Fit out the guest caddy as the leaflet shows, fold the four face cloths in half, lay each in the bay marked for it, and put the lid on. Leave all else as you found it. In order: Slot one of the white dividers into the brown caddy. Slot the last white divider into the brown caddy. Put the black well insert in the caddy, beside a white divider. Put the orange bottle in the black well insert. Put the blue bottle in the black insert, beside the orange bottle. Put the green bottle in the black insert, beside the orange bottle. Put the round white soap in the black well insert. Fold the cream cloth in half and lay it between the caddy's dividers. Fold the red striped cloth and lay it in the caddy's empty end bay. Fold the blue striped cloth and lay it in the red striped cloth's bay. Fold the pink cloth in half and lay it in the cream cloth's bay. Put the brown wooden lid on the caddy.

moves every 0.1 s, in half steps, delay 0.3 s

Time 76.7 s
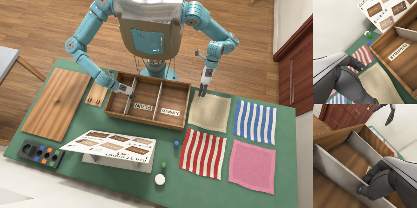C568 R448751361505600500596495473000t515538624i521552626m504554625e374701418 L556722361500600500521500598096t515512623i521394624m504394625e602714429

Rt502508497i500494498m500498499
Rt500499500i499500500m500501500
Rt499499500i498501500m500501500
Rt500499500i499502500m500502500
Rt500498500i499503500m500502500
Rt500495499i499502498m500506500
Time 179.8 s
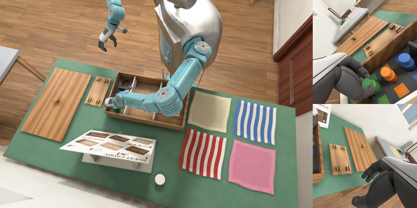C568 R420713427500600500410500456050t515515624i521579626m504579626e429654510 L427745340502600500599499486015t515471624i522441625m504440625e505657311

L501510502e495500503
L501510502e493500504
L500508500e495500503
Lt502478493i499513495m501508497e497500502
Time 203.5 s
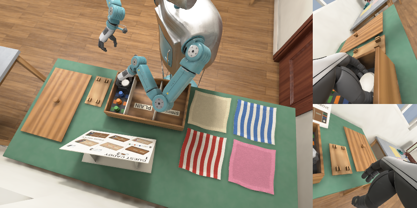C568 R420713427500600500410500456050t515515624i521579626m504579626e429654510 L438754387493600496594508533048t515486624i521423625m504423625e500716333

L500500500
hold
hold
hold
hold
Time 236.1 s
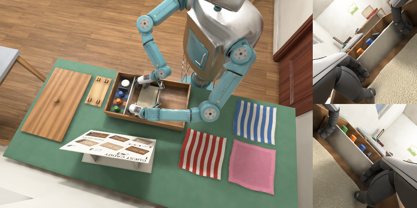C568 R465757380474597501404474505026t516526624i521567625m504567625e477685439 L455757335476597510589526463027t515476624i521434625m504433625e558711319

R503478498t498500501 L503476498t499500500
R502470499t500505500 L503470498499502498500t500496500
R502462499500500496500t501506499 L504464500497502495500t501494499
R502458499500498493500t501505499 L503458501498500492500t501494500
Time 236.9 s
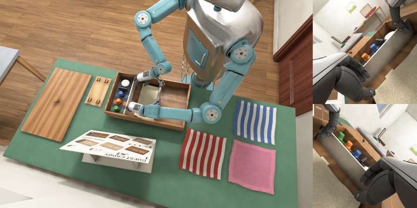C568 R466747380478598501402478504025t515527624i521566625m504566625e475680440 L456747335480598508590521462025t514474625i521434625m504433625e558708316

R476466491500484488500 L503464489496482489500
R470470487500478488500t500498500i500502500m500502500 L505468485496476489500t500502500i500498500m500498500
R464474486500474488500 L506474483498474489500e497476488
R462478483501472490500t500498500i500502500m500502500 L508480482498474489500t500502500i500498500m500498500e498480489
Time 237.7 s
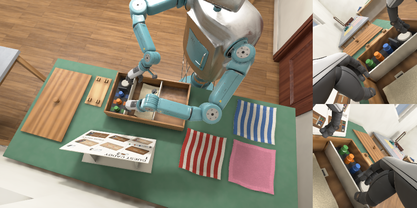C568 R458732375495600500402495481030t515525624i521569625m504569625e469669449 L459732330495600501599505484029t515475625i521431625m504431625e555697312

R464496477498470501500 L508494486500470500500t500502500i500498500m500498500
R463496475498470501500i500502500m500502500 L507496489500470500500
R463496475500472500500 L507496489500472500500t500502500i500498500m500498500
R464494474500472500500t500498500e501498495 L506496490500472500500t500502500
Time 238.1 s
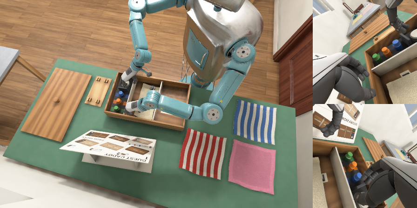C568 R450730371497600500408498461034t515523624i521571625m504571625e468668452 L460730327497600500600503504033t515477625i521429625m504429625e555696311

R466496473500472500500i500501500m500501500e503498494 L506496490500472500500
R467496475498472501500m500501500e502504492 L505496493500474500500t500502500i500499500m500499500
R473496477498476501500e504504486 L506496494499476498500i500499500
R476498479500480500500i500501500m500501500e506506490 L504498495499480498500i500499500m500499500
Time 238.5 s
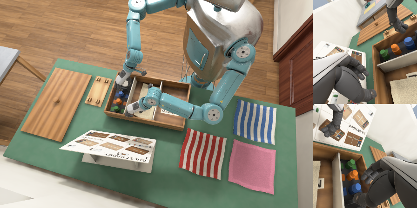C568 R443729366498600499418498443037t515521624i521573625m504573625e468668453 L462729324497600500597503525036t515479625i521427625m504427625e556697311

R481498483500484500500 L502496496500484500500
R486498487500488500500 L502498496500488500500
R492498493498494501500
L500500500
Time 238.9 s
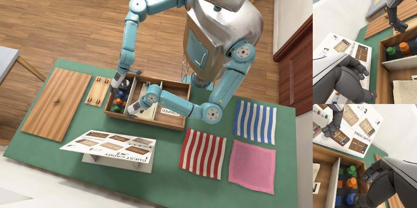C568 R437728361498600499428498430039t514520624i521574625m504574625e469669450 L463729323498600499591503540039t515480625i521426625m504426625e555697311

R498500501
hold
hold
hold
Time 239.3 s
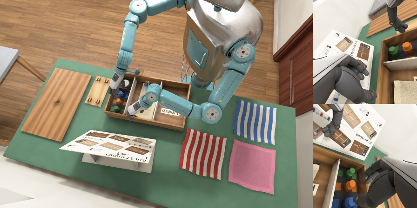C568 R436728360497600498431497427039t514520624i521574625m504574625e470670449 L463728323497600499590503544039t515480625i521426625m504426625e555697312

hold
R503500501
R504500500
R502500499
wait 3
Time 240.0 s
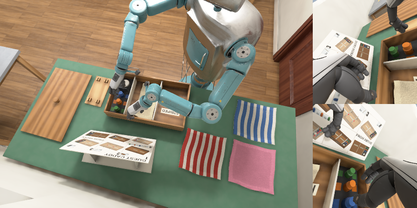C568 R436728360497600498431497428039t514520624i521574625m504574625e469670449 L463728323498600499590503544039t515480625i521426625m504426625e555697312

B499501503
B498503512
B496506525
B493509537
B491512548
B489515558
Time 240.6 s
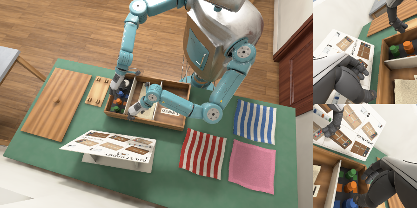C568 R438728357498600498432497427039t514520624i521574625m504574625e470670447 L465728321498600499589503545039t515480625i521426625m504426625e557697311

B488517566
B487518572
B486518575
B485518575
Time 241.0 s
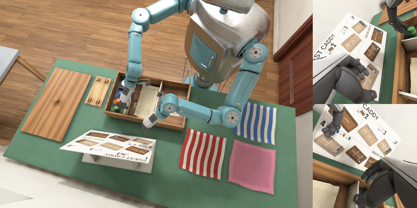C568 R455728335498600498443497418039t514520624i521574625m504574625e474670429 L487728303498600499582503557039t515480625i521426625m504426625e579697306

B486518574
B487517571
B488516565
B489514557
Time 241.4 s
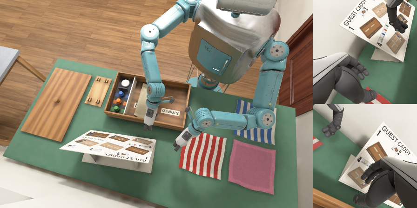C568 R489728305498600498463497407039t514520624i521574625m504574625e487670401 L528729281498600498567503574039t515480625i521426625m504426625e617697305

B491512547
B494509536
B496506523
B498503511
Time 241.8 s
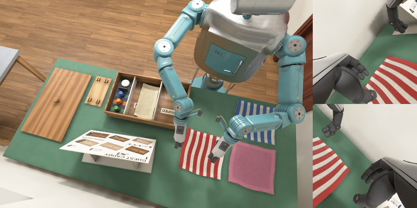C568 R524728286499600497482497402039t515520624i521574625m504574625e503670379 L567728270498600498551503586039t515480625i521426625m504426625e649697310

hold
hold
hold
hold
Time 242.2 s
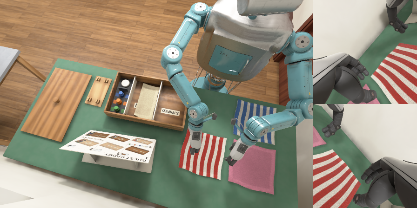C568 R539728280499600497490497401039t515520624i521574625m504574625e511670371 L583729267498600498544503590039t515480625i521426625m504426625e662697314

hold
hold
R498514501 L498514501
R496532500 L496532500
R492552502 L494550501
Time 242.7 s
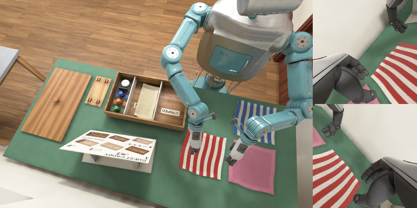C568 R539728280499600497490497401039t515520624i521574625m504574625e510670371 L582728267499600498544503590039t515480625i521426625m504426625e662697314

R490562503500502500500 L491562501
R488568503 L489568502
R489566502 L489566502
R492560502502500499500 L494558501
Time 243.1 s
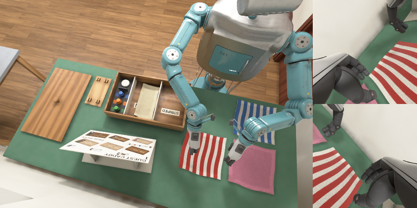C568 R538734280499600497490497401039t515520624i521574625m504574625e511673371 L582734267499600498544503590039t515480625i521426625m504426625e661699315

R497552502e511524498 L497550502
R500544500e512518500 L498544501
R500538500 L500540500
R498536501 L502538499
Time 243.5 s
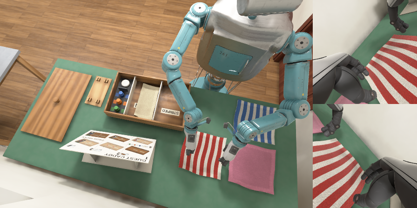C568 R536747281499600498489498401039t515520624i521574625m504574625e512681372 L580747268499600498544502590039t515480625i521426625m504426625e659705318

R500536500 L500536500
R502530499 L500528500
R500522500 L500522500
R500512500 L500512500
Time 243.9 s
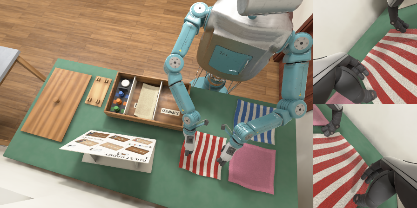C568 R536756281500600498489498401039t515520624i521574625m504574625e514685371 L580756268499600498544502590039t515480625i521426625m504426625e659708320

hold
L500500500
hold
hold
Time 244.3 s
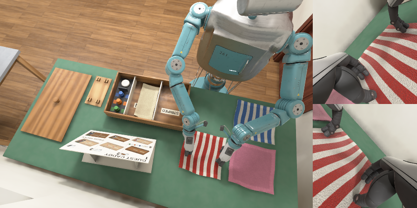C568 R536761281500600498489498401039t515520624i521574625m504574625e516688371 L580761268499600498544503590039t515480625i521426625m504426625e658710321

hold
hold
R497500499
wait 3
L500502500
R500504500 L500504500
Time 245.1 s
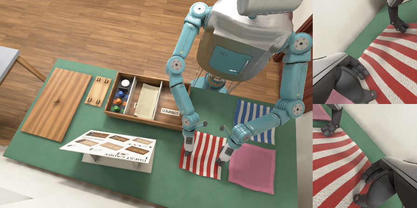C568 R535761281500600498489498401039t515520624i521574625m504574625e516688371 L580761268499600498544503590039t515480625i521426625m504426625e658710321

R500506500 L500506500
R500506500 L500506500
R500506500 L500506500
R500506500 L500506500
R500506500t501499500 L500508500
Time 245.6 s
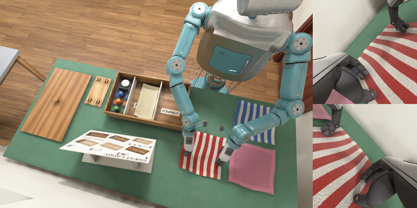C568 R535762281500600498489498401039t515520624i521574625m504574625e517689371 L580762268499600498544503590039t515480625i521426625m504426625e658710321

R500508500 Lt501501500
hold
hold
Rt501502500i500499500m500499500 Lt501497500i500502500m500501500
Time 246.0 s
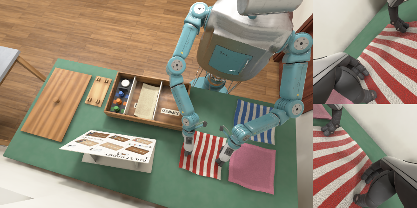C568 R535762281500600498489498401040t515520624i521574625m504574625e517689371 L580762268499600498544503590039t514480625i521426625m504426625e658711321

Rt501511498i500494499m500497499 Lt501492499i500505500m500502500
Rt502519496i499489498m500494498 L500508500t501487498i500508499m500504499
Rt502521495i499487497m500493498 Lt502486497i500508498m500505499
Rt502524493i499485496m500491498 L500506500t502482496i499510498m500507499
Rt501514496i500490498m500493499 Lt502487497i499507498
R500504500t500503500i500497500m500495500 Lt501494499i500503500
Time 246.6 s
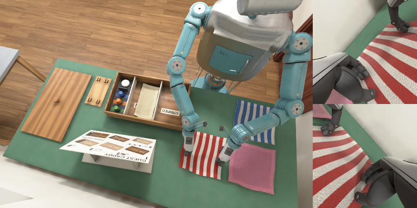C568 R535763281500600498489498401025t516529622i521568624m504571624e517690371 L580762268499600498544503590032t514476624i521431625m504427625e658711321

R500504500t499497502i500501501 L502506499t500501501
R500506500t499495503i500502502m500497501 Lt499504502i500498501
Rt499494503i501502502 Lt499505502i500498501m500502500
Rt499493503i501503502 Lt499505502
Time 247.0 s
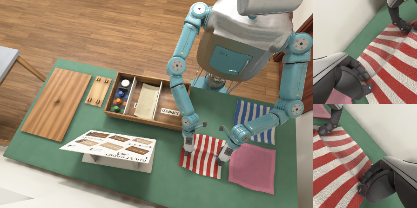C568 R535763281500600498489498401007t517541620i520559623m504566624e517690371 L580763268498600498544503590013t516463621i521438624m504432624e658711322

L503508501i500498501
Lt499505501
Rt499493502i500505501m500500501 Lt499506502i500497501m500500501
Rt499490502i500507501m500502501 Lt499508502i500495501m500499501
Rt499489502i500507501m500503501 Lt499509502
Rt499488502i500507501m500504500 Lt499510501i501495500
Rt499488501i500507501 L503508501t499511501i501495500
R499508503500500500500t499487502 Lt499511501i501495501m501499500
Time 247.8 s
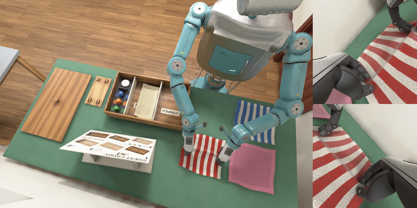C568 R535763280499600497489497401014t516535623i521562625m504565625e518690371 L579762267498600497544503590017t516467623i521436625m504433625e658711322

Rt499487502i500506501m500503501 Lt499511501
Rt500498501i500501500m500501500 Lt500503501
R499508503t501505499i500495499m500498500 Lt500495499i499503499m500502499
Rt501512497i500491498m500496499 Lt501487497i499508498m500505499
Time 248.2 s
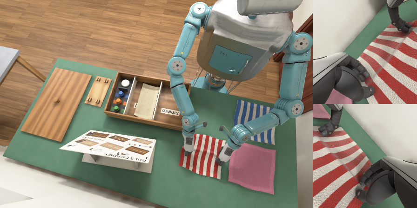C568 R536762280500600497489497401023t515530623i521567625m504568625e517690371 L579762267498600497544503590024t515471623i521432625m504432625e658711322

Rt501515496i500489497m500494498 Lt502480494i499513496m500507498
R500506500t502521493i500487496m500492498 Lt503476491i499515495m500508497
Rt502518493i500489496m500492497 Lt502481493i500513496m500508498
Rt502516494i499490497m500491498 Lt501487495i500510497m500508498
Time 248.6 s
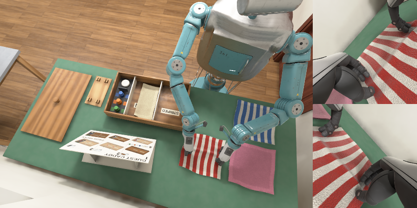C568 R536762281500600497489497401021t515531623i521565625m504568625e517690371 L580762268498600497544503590022t515471623i521433625m504433624e658711322

R498506501t502516493i499490497 Lt501486495
L501506502i499511497m500506499
Rt502514494 L501508502t500490496i499509497m500505499
R498508501t501510497i500493498m500494499 Lt500494498i500507498m500504499
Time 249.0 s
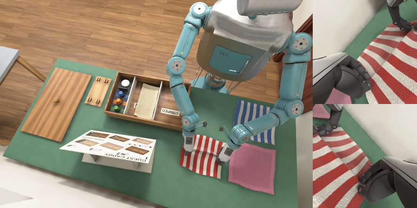C568 R536763281499600497489497401005t516541621i521558623m504564623e517690371 L580763268498600497544503590001t517457620i521441623m504440623e658711322

Rt501507498i500495499m500495499 Lt500498500i500504499m500503500
Rt501510497i500493498m500494499 Lt500497500i500505499
Ri500492498
Rt502518492i499487495m500491497 Lt500489496i499510497m500506498
Rt502521491i499486495m500490497 Lt501482491i499515494m500509496
R499508503t503521490i499486494 Lt502481491i499516494
Ri500485494
Rt503522490m501490497 Lm501509497
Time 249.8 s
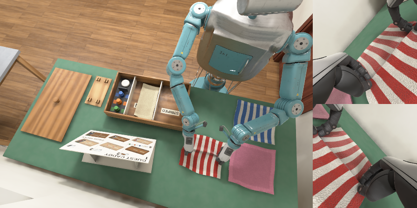C568 R536763280500600497489497401004t516541622i520557624m504562624e517690371 L579763268498600497544503590001t517456621i520441624m504441624e658711322

Rm501490496 L503508501t502481491
hold
R499508503i499484493m500490496 L503510501i500517493m501510496
Lt502480490
hold
Rt502523489
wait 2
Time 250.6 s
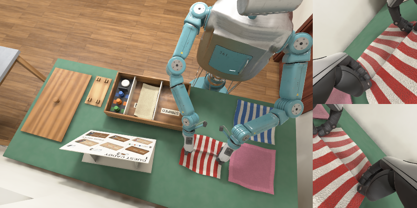C568 R536762280499600497489497401003t517541622i523557624m504561625e517690371 L579763267498600497544504590000t516456621i520441624m504442625e658711322

R498504501 L501506502
R498500501 L501504502
R500496500 L501498502
R500492500 L503494501
R498486501 L503488501
R498482501m501492497 L502484499
R500482500 L499480498
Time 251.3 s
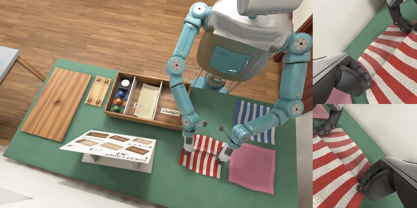C568 R536762281500600497489497401003t517541622i523557624m504560624e517689371 L579762268498600497544503590000t516456621i520441624m505442625e658711321

R499482498i497483493 L499480498
R500476500 L498474501
R500468500 L500468500
R500462500t502524489 L500462500
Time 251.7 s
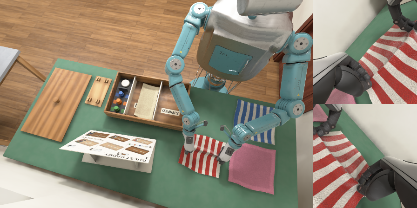C568 R535759281499600497489497401001t517541622i523557624m504557624e515688371 L580759268499600498544503590000t516456621i520441624m505442625e658710321

R500460500 L500462500
R500460500i498482493 L500460500
R499460498m500493497 L500460500
R500460500t502524488 L499460498
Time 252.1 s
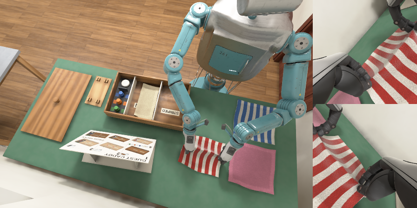C568 R536753281499600497489497401001t517541623i522557625m505556624e513684372 L580753268499600498544503590000t516457621i520441624m505442625e659708320

R500458500t502525488e493472500 L499460498
R500460500i498481492m500493497e493470500 L500460500
R500460500 L500460500
R500462500 L500460500
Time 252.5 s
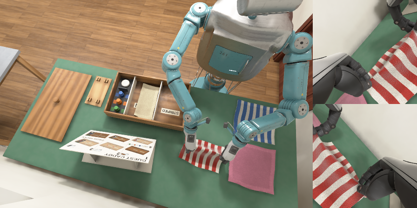C568 R535744280500600497489497401001t516541623i521557625m504556624e511680372 L580745268498600498544503590000t516457621i520441624m505442625e659705318

R499460498t504526488 L500460500e498476489
R499462498 L500464500
R500468500 L500468500
R500478500 L500476500
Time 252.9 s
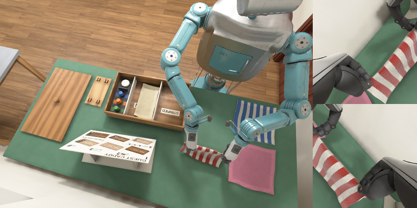C568 R535736280500600497489497401001t514540623i517557625m504555624e510675372 L579736268499600498544503590000t517457621i520441624m505442625e659702316

R500482500 L499482498
R500488500 L500490500
hold
hold
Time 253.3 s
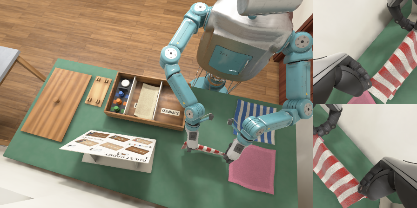C568 R535729280500600497489497401001t514541623i517557625m504556624e509671372 L580730268499600498544503590000t517457621i520441624m505442625e659698315

hold
hold
hold
hold
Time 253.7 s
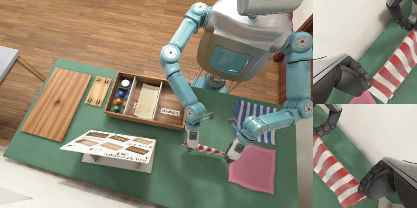C568 R535728280499600497489497401001t514541623i517557625m504556624e509671372 L579728268499600498544503590000t517456621i520441624m505442625e658698315

hold
hold
hold
hold
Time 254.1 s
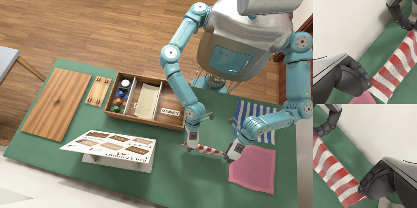C568 R535728280500600497489497401001t514541623i517557625m504556624e509671372 L579728268499600498544503590000t517456621i520441624m505442625e658698315

hold
hold
hold
hold
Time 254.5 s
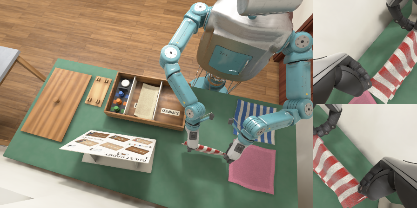C568 R535728280500600497489497401001t514541623i517557625m504556624e509671372 L579728268499600498544503590000t517456621i520441624m505442625e658698315

hold
hold
hold
hold
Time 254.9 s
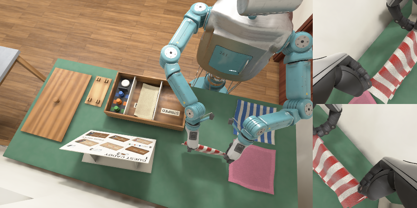C568 R535728280500600497489497401001t514541623i517557625m504556624e509671372 L579728268499600498544503590000t517456621i520441624m505442625e658698315

hold
R501500502 L500500500500502500500
R504500507500504500500 L504498502500504500500
R510498513500506500500 L509496504500506500500
R516496521500510500500 L513496506500508500500
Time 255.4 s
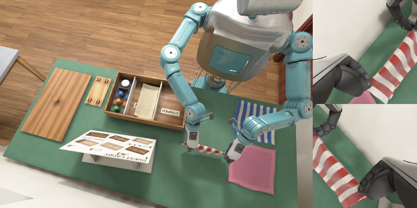C568 R535728280500600497489497401001t514541623i517557625m504556624e509671372 L579728268499600498544503590000t517456621i520441624m505442625e658698315

R522496526500512500500 L517496506500512500500
R529496530500514500500m501493497 L519494510500514500500
R532494535500516500500e497484502 L523492512499516498500
R535492540500516500500e498482501 L524492514500518500500
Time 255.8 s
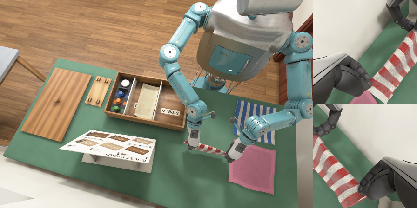C568 R537727283500600497485497401001t514541623i517557625m504556624e508670373 L581728268499600498548503588000t517456621i520441624m505442625e661698315

R537494541502518499500e503486498 L526492513500518500500
R539494540502518499500 L526492513500518500500
R539494540502518499500 L524492514502518499500
R539492540500518500500 L522492515502520499500
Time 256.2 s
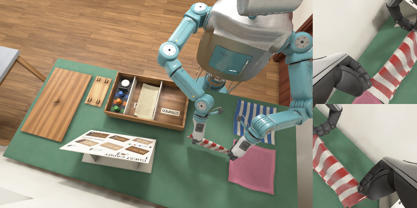C568 R544726290499600497474497403001t514541623i517557625m505556624e507667374 L585726271499600497558503582000t517456621i520441624m505442625e667697315

R539492540501518502500 L522492515500520500500
R541492539501518502500 L524494514500518500500
R541492539502520499500e524490486 L522494515500518500500
R543494538502520499500e528490484 L521494516500518500500
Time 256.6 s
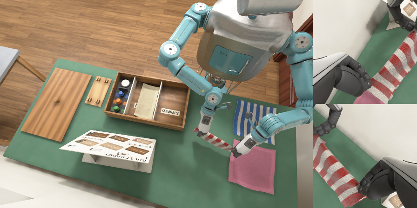C568 R552725298500600497462497408001t513541623i517557625m505556624e508666373 L590725274499600498568503573000t517456621i520441624m505443625e674696316

R541494539503518501500e529490486 L521492516502518499500
R543494538501518502500 L522492515502518499500
R542492536500518500500 L521492516501518502500
R543494538500518500500 L520496519501520502500
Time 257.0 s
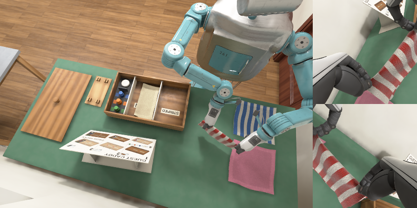C568 R560723306499600497449497414001t513540623i517557625m505556624e513664370 L595723277498600497577503564000t517456621i520441624m505443625e680695317

R542494536500518500500 L521494516500518500500
R542494536502518499500 L521492516500518500500
R542494536503518501500 L519492517502518499500
R543492535501520502500 L519492517502518499500
